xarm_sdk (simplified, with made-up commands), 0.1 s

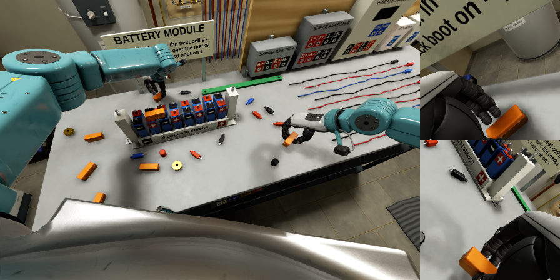R 451 -229 56, 0 0 -100, 60 80 0, 15, tips 15 30 124, 23 60 125, 5 60 125. L 617 300 41, -1 0 -100, -43 -90 0, 29, tips 15 -25 124, 24 -69 126, 6 -69 126. Base. Camera 119 9 538, 51 7 -86, 14 -99 0
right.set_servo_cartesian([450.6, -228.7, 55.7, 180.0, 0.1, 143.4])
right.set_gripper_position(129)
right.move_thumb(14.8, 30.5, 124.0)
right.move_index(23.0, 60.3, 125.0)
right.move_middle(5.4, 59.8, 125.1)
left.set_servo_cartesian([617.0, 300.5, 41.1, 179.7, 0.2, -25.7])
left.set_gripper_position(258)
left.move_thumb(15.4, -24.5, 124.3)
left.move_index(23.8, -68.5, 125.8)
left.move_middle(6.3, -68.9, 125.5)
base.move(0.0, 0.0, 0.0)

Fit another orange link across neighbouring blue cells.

right.set_servo_cartesian([450.4, -228.6, 56.5, 180.0, 0.1, 143.4])
right.set_gripper_position(4)
right.move_thumb(15.7, 53.7, 115.9)
right.move_index(21.6, 49.5, 121.1)
right.move_middle(5.1, 47.2, 119.2)
left.set_servo_cartesian([627.6, 305.0, 26.2, 180.0, -0.2, -26.2])
left.set_gripper_position(181)
left.move_thumb(15.4, -29.5, 124.3)
left.move_index(23.8, -62.5, 125.8)
left.move_middle(6.3, -63.9, 125.5)
